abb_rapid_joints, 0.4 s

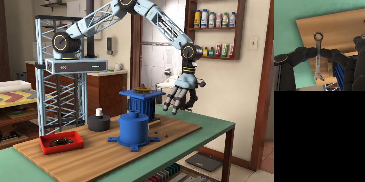R joints -39 57 -16 74 12 53 107, 767 384 904, -1 -9 -100, 9 -99 8, 4, tips 0 -17 159, 30 95 177, 0 11 160, -30 95 176. Torso joints 564. Base. Camera 1687 -441 1240, -84 50 -21, 51 86 2
MoveAbsJ [-38.8,57.3,-15.7,74.1,11.6,53.3,107.5], vmax, fine, tool0;
g_MoveTo 4.4;
Set_thumb [0.0,-16.9,158.6];
Set_index [30.3,94.6,176.6];
Set_middle [0.0,10.8,159.9];
Set_ring [-30.3,94.7,176.0];
Set_torso [564.5];
Set_base [0.0,0.0,0.0];

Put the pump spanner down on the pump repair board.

MoveAbsJ [-39.6,63.7,-16.5,71.7,11.2,50.4,109.2], vmax, fine, tool0;
g_MoveTo 0.0;
Set_thumb [0.0,-9.1,154.1];
Set_index [30.3,95.1,175.9];
Set_middle [0.0,2.7,155.2];
Set_ring [-30.3,95.2,176.4];
